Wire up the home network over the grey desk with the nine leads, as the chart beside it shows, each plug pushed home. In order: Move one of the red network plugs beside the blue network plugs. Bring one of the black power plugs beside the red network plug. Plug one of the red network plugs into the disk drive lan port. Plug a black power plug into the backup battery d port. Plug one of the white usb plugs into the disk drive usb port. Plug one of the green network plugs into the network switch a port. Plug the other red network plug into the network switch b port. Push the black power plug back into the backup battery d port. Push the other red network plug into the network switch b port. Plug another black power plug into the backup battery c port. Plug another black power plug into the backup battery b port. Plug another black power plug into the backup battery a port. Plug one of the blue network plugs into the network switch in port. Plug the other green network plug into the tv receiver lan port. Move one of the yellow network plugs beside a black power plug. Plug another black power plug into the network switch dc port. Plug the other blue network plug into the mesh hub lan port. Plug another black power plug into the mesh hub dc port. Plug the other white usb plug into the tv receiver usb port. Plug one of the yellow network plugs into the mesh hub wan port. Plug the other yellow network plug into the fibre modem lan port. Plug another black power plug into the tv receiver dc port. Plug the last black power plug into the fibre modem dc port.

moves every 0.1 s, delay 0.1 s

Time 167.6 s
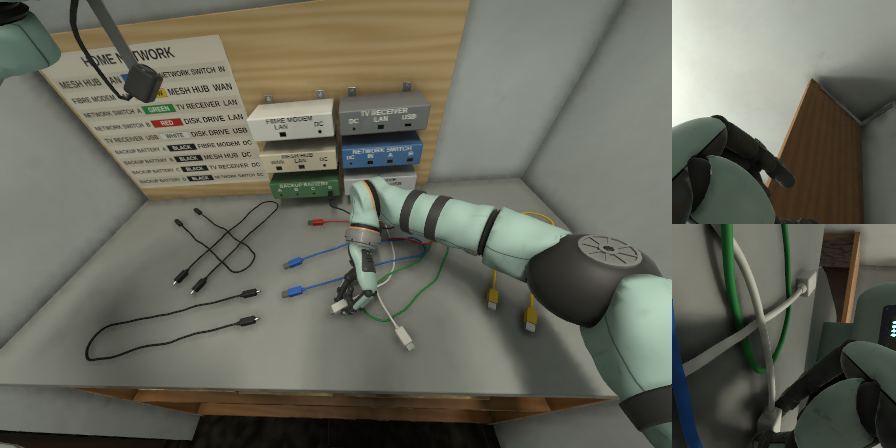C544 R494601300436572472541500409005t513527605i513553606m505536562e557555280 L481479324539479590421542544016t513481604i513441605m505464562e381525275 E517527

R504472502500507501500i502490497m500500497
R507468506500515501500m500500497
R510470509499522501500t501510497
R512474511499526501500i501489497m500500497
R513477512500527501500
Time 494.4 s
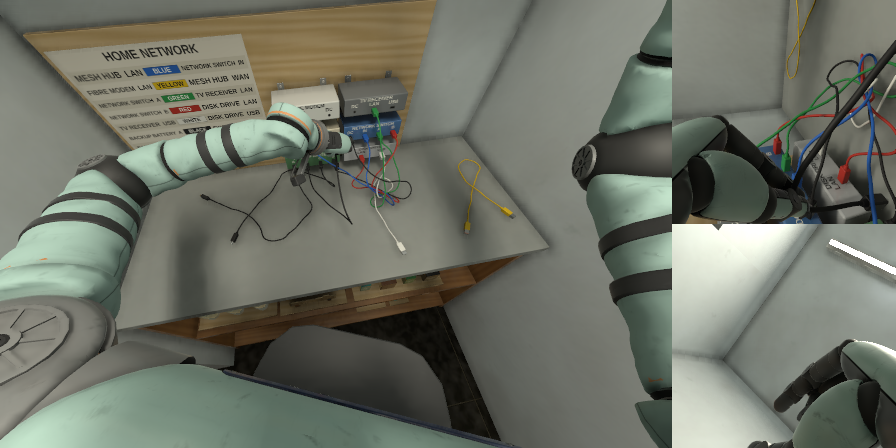C557 R533443335443463573475423442016t513520604i512560605m506536563e579543297 L497592365488575565402501481000t512464605i514457606m505463560e409566313 E512551

L500495499
Lm500500497
hold
L500500498m500500497
L500507493
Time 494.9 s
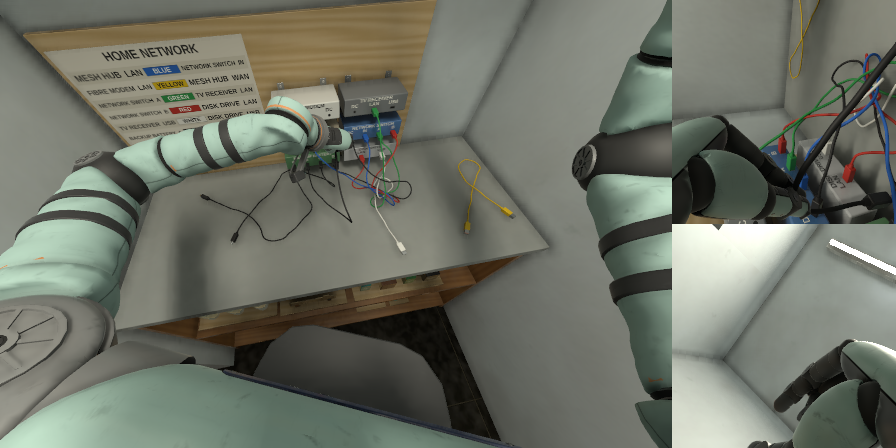C557 R533443335443464573475423442016t513520604i512560605m506536563e579543297 L497591365488575565402501481000t513464606i515457606m505463556e409564313 E512551

L500515487m500500498
L500521482m500499498
L499524479
L498524474
L498521469
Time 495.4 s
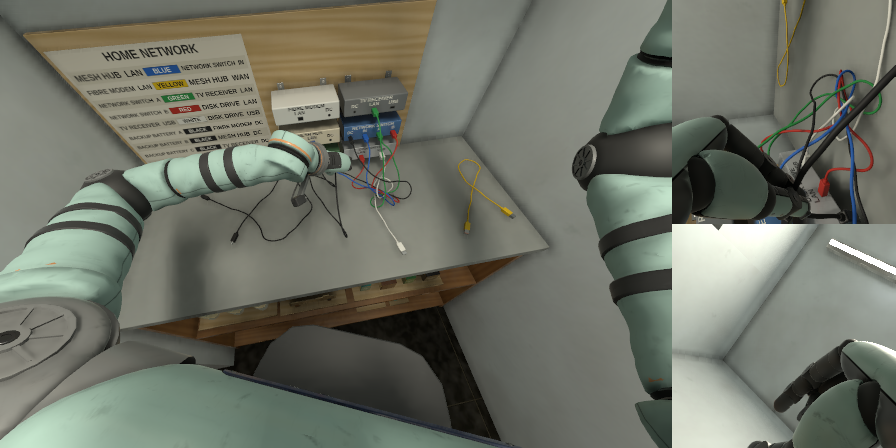C557 R533443335443464573475423442016t513520604i512560605m506536563e579543297 L497602356488575565402501481000t513464606i515457606m505462553e408571310 E512551

L498516464
L498513461
L498515460
L498518463
L498525472
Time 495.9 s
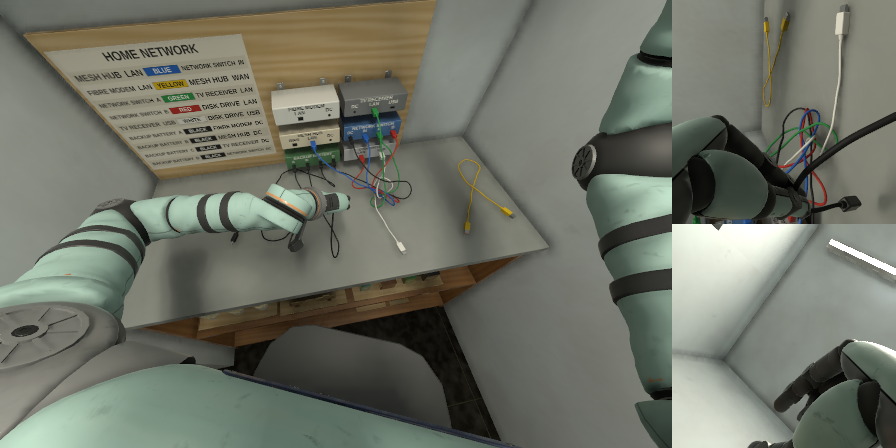C557 R533443335443464573475423442016t513520604i512560605m506536563e579543297 L495612336488575565402501482000t513464606i515457606m505462553e405582304 E512551

L498532480
L499535487e498518486
L499536492e499515487
L499534493e499515487
L498532491e499514486
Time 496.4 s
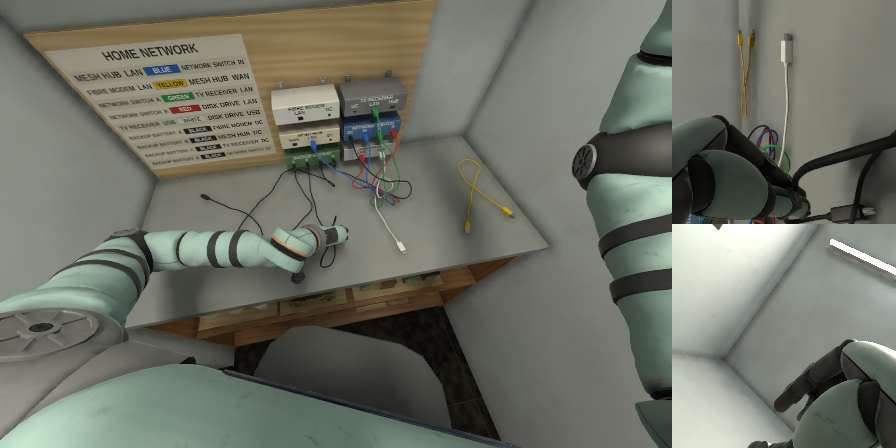C557 R533443335443464573475423442016t513520604i512560605m506536563e579543297 L494631328488575565402501481000t513464606i515457606m505462553e404593295 E512551

L498529488e500513486
L499525485e500512486
L499523484e500512487
L498522484e500511487
L498530480498500500500e500513485
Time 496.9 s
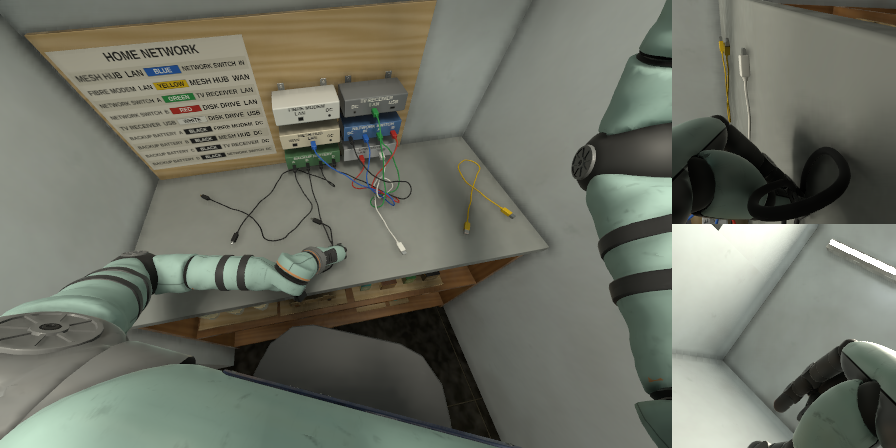C557 R533443335443463573475423442016t513520604i512560605m506536563e579543297 L494643323488573567402502481000t512464605i514456606m505462553e404600288 E512551

L500499502501500500500t502485495
hold
hold
hold
hold
